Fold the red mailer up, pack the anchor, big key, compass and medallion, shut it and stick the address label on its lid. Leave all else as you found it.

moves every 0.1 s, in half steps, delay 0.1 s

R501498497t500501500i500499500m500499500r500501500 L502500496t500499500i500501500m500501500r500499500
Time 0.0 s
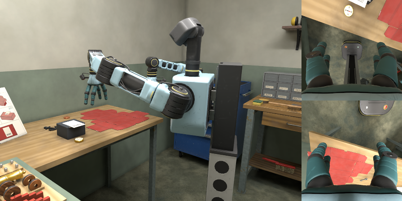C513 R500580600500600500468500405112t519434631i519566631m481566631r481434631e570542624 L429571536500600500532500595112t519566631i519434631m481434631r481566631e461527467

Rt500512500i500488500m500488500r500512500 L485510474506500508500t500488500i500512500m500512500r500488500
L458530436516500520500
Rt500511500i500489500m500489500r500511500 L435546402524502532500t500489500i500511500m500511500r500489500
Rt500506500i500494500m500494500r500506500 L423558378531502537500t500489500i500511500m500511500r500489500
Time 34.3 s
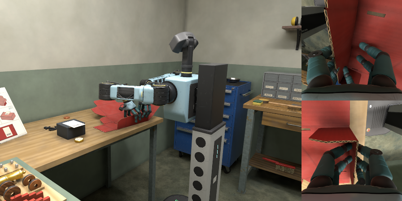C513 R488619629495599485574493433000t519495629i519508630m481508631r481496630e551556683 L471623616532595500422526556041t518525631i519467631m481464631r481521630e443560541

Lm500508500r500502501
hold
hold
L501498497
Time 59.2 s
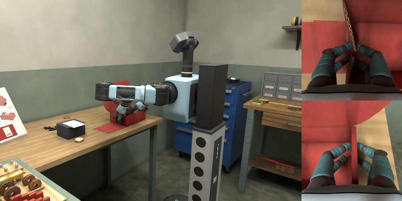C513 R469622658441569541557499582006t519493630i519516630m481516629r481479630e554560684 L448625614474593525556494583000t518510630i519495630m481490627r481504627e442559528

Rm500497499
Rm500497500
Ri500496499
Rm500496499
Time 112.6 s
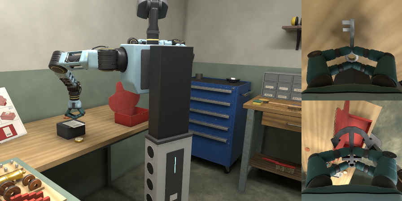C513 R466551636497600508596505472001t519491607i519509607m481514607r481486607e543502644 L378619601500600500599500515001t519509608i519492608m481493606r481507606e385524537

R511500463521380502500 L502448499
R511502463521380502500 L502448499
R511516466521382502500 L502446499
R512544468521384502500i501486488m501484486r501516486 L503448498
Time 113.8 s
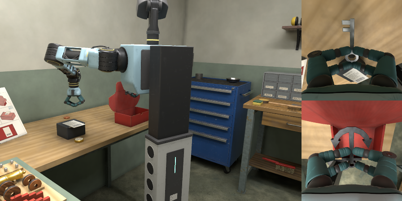C513 R468592626478596516559500581001t519491607i519509607m481514607r481486607e549521647 L378601601500600500599500515001t519509608i519492608m481494607r481507607e383515531

R504542499
hold
hold
hold
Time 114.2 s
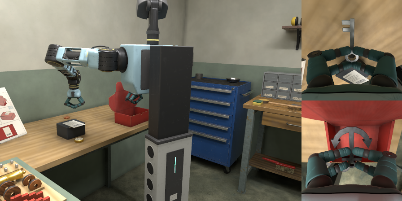C513 R468597626478596516559500581001t519491607i519509607m481514607r481486607e548523646 L378603601500600500599500515001t519509608i519492608m481494607r481507607e383516531

hold
hold
R501536502
R501574502500498500500
R501602502498498497500
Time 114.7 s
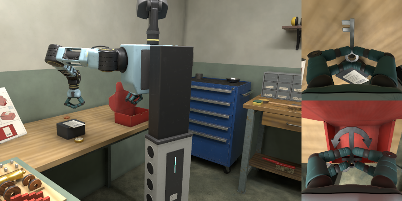C513 R468602627478596516559500581001t519491607i519509607m481514607r481486607e548525646 L378603601500600500599500515001t519509608i519492608m481494607r481507607e383516531

R503608501495498493500
R506600498492500488500
R508592497490500485500
R507580495490500485500
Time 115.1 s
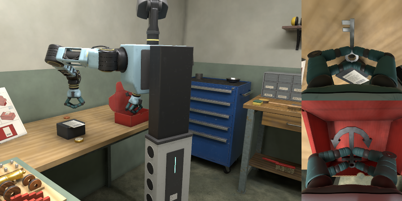C513 R468616627482598513558500581001t519491607i519509607m481514607r481486607e545532645 L378603601500600500599500515001t519509608i519492608m481494607r481507607e383516531

R505570497492500488500
R505560497
R503550498498500497500
R503534498t500508495i501486489m501484487r501516487 Lt500487489i500518482m500512491r500488492
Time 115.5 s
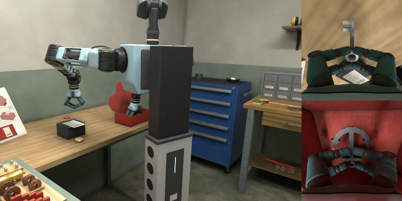C513 R469629627489599508558500581001t519491607i519509607m481514607r481486607e540538643 L378603601500600500599500515001t519509608i519492608m481494607r481507607e383516531

Ri501486489m501484487r501516487
Ri501486488m501484486r501516486
Ri501486488m501484487r501516487
Rt500508494i501486488m501484487r501516487
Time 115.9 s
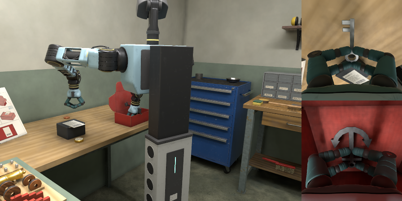C513 R469631626489599508558500581002t519491607i519509607m481514607r481486607e539540643 L378603601500600500599500515001t519509608i519491608m481493607r481507607e383516531

Ri501486488m501484487r501516487
Rt500504497i501493494m501491494r501509494
Rt500500501i500501500m500500499r500500499
Rt500498500i500502500m500502500r500498500
Rt500496500i500504500m500504500r500496500
Rt500489500i500511500m500508501r500492501
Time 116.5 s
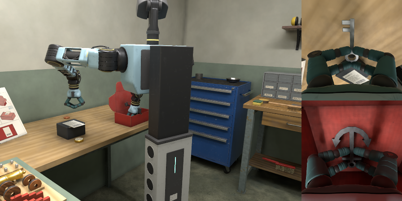C513 R469631626489599508558500581005t519489608i519511608m481517607r481483607e539540643 L378603601500600500599500515001t519509608i519491608m481493607r481507607e383516531

R503500501t500489501i500511501m500509502r500491502
Rm500505501r500496501
Ri500504501m500500501r500500501
R502494499e494490502 L525494487501496502500
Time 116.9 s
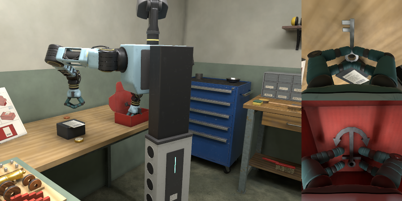C513 R469631627489599508558500581027t519478609i519521608m481524608r481477609e539540643 L378603601500600500599500515001t519509608i519491608m481493607r481507607e383516531

R502482499e498486504 L563484468504486502500
R502462499 L602474447508478504500
R503438498 L625468435509472506500
R503418498 L638468432509470506500e494470449
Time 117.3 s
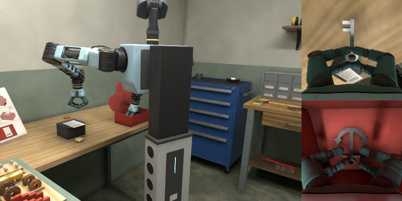C513 R469628627489599508558500581028t519478609i519522609m481522609r481478609e539538643 L387600597498600502598501522001t519509608i519491608m481493607r481507607e382514527

R504404499 L640468435508470504500
R512400506 L644472444509468503500
R529400517499504498500 L647476457509466503500
R552408530498508497500 L652480470511464505500
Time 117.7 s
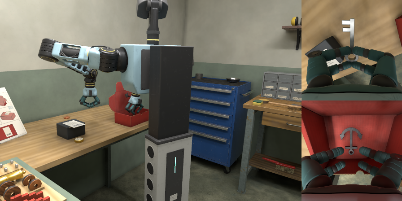C513 R470614627488599508558500581028t519478609i519522609m481522609r481478609e543531645 L408596587494600507593503538001t519509608i519491608m481493607r481507607e381510520

R576420543497512495500 L656486483511464505500
R594436555494514495500 L657490499511464505500e536494623
R606450563494516495500 L656492511511464505500
R613460565494516495500e617472475 L648496532512464506500
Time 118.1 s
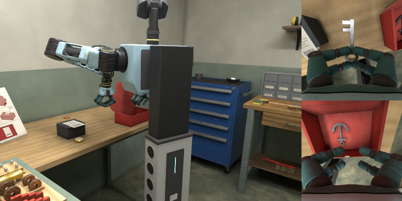C513 R481601634490599507563500577028t519478609i519522609m481522609r481478609e555524646 L432593585489599511583503555001t519509608i519491608m481493607r481507607e384508531

R616468566495518493500e618476467 L640498554512464506500
R616474566495518493500e606482461 L627500578511466505500
R616478566495518493500 L611500598509468503500
R616480566495518493500 L597502613509472503500
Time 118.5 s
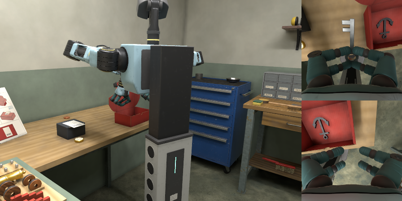C513 R499596644494600505570501571028t519478609i519522609m481522609r481478609e574520641 L454593593482597514571503570001t519509608i519491608m481493607r481507607e397510556

R616480566495518493500 L584504625509476503500
R616480566495518493500 L574508631509480503500
R616480566495518493500 L563510637508484502500
R616480566495518493500 L553514641
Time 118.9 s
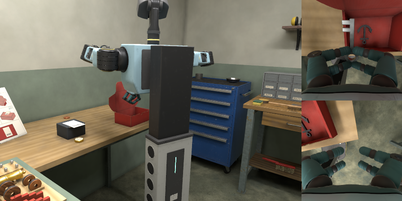C513 R520593656497600502578501563028t519478609i519522609m481522609r481478609e592519630 L469595616478596515560502580001t519509608i519491608m481493607r481507607e418516573

R616480566495518493500 L543516643
R596484555497514495500 L531514619504498499500i500518481r500489493
R563490535 L517508578
R529494514
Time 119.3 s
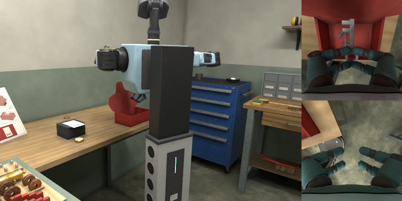C513 R535590665499600500582501557028t519478609i519522609m481522609r481478609e598520624 L475597634477596514558502581001t519509608i519491608m481493607r481507607e430520578

R507496500501502497500
hold
L494498499
hold
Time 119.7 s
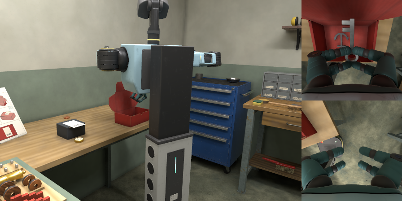C513 R537590666500600500583500556028t519478609i519522609m481522609r481478609e599520623 L475597637478596516558500581001t519509608i519491608m481493607r481507607e434522579

hold
L497498499
L494498499
hold
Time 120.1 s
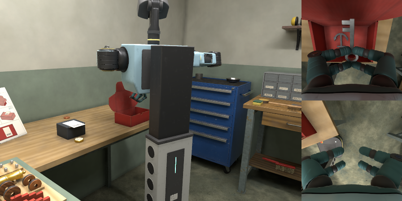C513 R538590666500600500583500556028t519478609i519522609m481522609r481478609e599520623 L475597637477596516558500581001t519509608i519491608m481493607r481507607e434521579

hold
hold
hold
L501536497
L498574497
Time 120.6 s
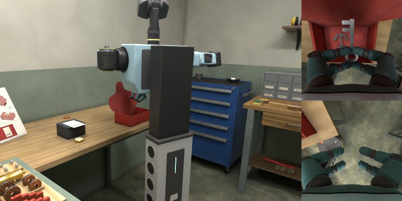C513 R537590666500600500583500556028t519478609i519522609m481522609r481478609e599520623 L475598638477596516558500581001t519509608i519491608m481493607r481507607e434522579

L499602496498500497500
L499606496496500491500
L501600494493500486500
L503592493490500482500
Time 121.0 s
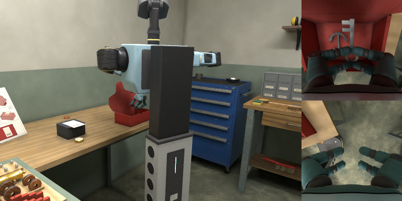C513 R537590666500600500583500556028t519478609i519522609m481522609r481478609e599520623 L475612637480597514558500581001t519509608i519491608m481493607r481507607e436529579

L503580493490500485500
L503568493492500488500
L502558496
L502550496499500496500
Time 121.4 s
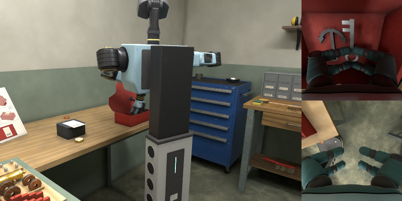C513 R537590666500600500583500556028t519478609i519522609m481522609r481478609e599520623 L476627637488599508558501581001t519509608i519491608m481493607r481507607e440540577

L501534497
hold
hold
hold
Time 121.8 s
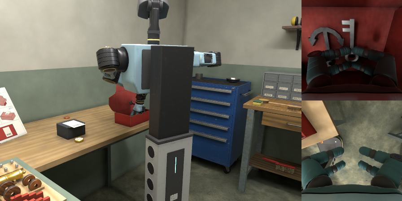C513 R537590666500600500583500556028t519478609i519522609m481522609r481478609e599520623 L476631637489599508558500581001t519509608i519491608m481493607r481507607e442542576

hold
hold
L499498496
hold
Lt500487488i500518480m500512491
L499498496
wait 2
Lt500490491i500515485m500510493r500492495
Lt500496497i500506495m500503498r500497498
Lt500501500i500499500m500499500r500501500
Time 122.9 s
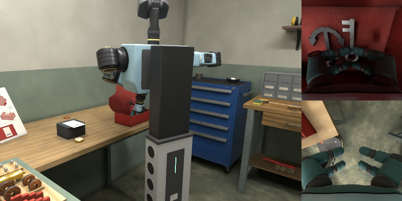C513 R537590666500600500583500556028t519478609i519522609m481522609r481478609e599520623 L476631636489599508558500581001t519509608i519491608m481493607r481507607e442542576

Lt500503500i500497500m500497500r500503500
Lt500505500i500495500m500495500r500505500
Lt500513500i500486500m500484501r500516501
Lt500511501i500489501
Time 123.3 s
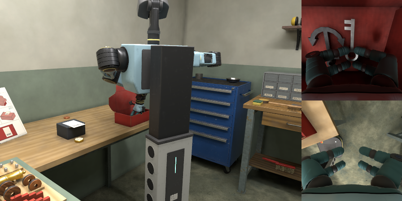C513 R537590666500600500583500556028t519478609i519522609m481522609r481478609e599520623 L476631636489599508558500581009t519513608i519488608m481490607r481510607e442542576

Lm500490501r500510501
Li500495501
hold
L499496496
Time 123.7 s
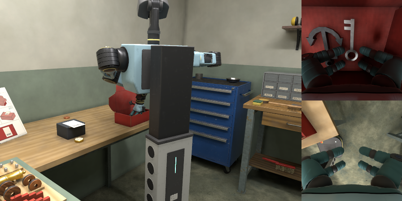C513 R537590666500600500583500556028t519478609i519522609m481522609r481478609e599520623 L476631636488599508558500581027t519522609i519479608m481478609r481522608e442542576

L499486496i500497501
L499468496
L501442497i500499501
L501418497i500501500
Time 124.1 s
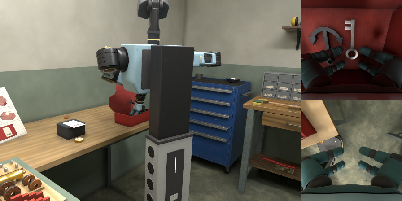C513 R537590666500600500583500556028t519478609i519522609m481522609r481478609e599520623 L476629636488599508558500581030t519522609i519476609m481478609r481522608e441541576

L498398497
L498386497
L498376497
L499366496
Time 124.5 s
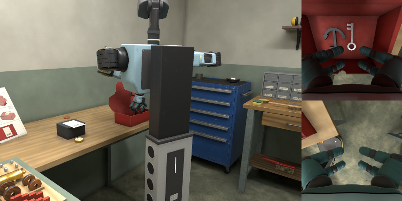C513 R537590666500600500583500556028t519478609i519522609m481522609r481478609e599520623 L476613636489599509558499581029t519522609i519477609m481478609r481522608e435533578

L501358497
L499354496
L499350496
L498356497
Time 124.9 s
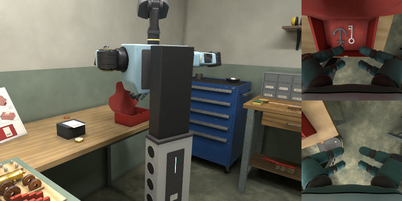C513 R537590666500600500583500556028t519478609i519522609m481522609r481478609e599520623 L476591636489599509558499581029t519522609i519477609m481478609r481522608e430521578

L501394497
L501440497
hold
hold
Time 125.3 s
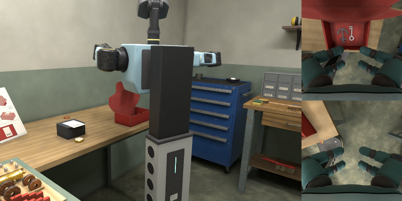C513 R537590666500600500583500556028t519478609i519522609m481522609r481478609e599520623 L476575636489599509558499581029t519522609i519477609m481478609r481522608e428512577

hold
hold
B502500496
B509501484
B519501467
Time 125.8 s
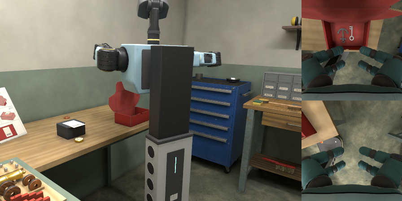C513 R538590666500600500583500555028t519478609i519522609m481522609r481478609e599520623 L476575636489599509558500581029t519522609i519477609m481478609r481522608e428512578

B529501450
B536501438
B540501431
B540501429
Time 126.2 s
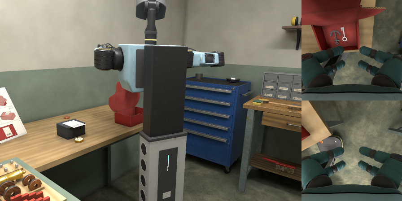C513 R549590669500600500590500545028t519478609i519522609m481522609r481478609e604520619 L484575648490599510568500573029t519522609i519477609m481478609r481522608e429512596

B538501433
B533501441
B526501454
B517501470
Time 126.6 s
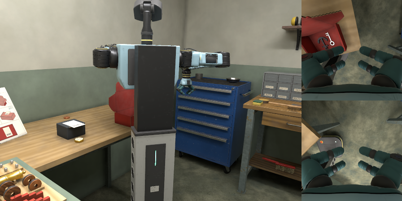C513 R567590673500600500597500525028t519478609i519522609m481522609r481478609e612520611 L499575665492599512582500557029t519522609i519477609m481478609r481522608e436512627

B507500487
hold
hold
hold
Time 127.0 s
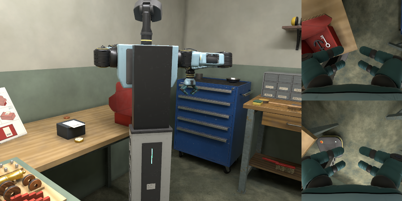C513 R571590672500600500598500521028t519478609i519522609m481522609r481478609e613520610 L503575667492599512584500554029t519522609i519477609m481478609r481522608e437512630

hold
hold
hold
hold
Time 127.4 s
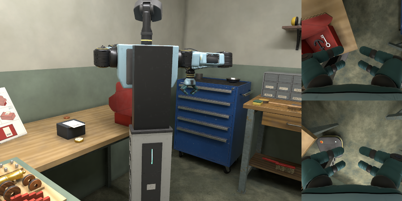C513 R571590673500600500598500521028t519478609i519522609m481522609r481478609e612520610 L503575668493599512584500555029t519522609i519477609m481478609r481522608e437512630

hold
L498450497499504498500t500504502i500497502m500496502r500504502
L493404497497508499500
L474370494496512498500
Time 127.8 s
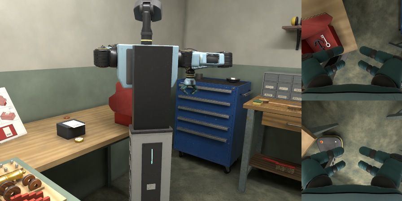C513 R571590672500600500598500521028t519478609i519522609m481522609r481478609e612520610 L503574667493599512584500554030t519523609i519477609m481477609r481523609e437512630

L446372489494512499500
L409402480494512499500i500499500
L375438474494510499500
L351470471496508498500
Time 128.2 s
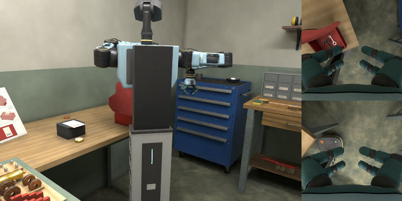C513 R571590672500600500598500521028t519478609i519522609m481522609r481478609e612520610 L497555667494599510587500549036t519526611i519474611m481474611r481526610e430503629

L343488470497506499500
L340496469496506501500
L342500468496506501500
L341500466496506501500
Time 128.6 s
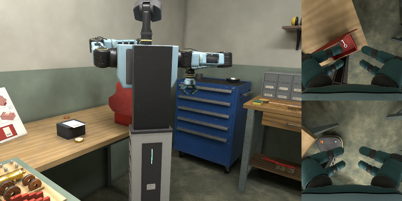C513 R571590672500600500598500521028t519478609i519522609m481522609r481478609e612520610 L473551663496599510589499545036t519526611i519474611m481474611r481526610e407503624

L341502466496506501500
L339500468496506501500
L339500468496506501500
L339500468496506501500
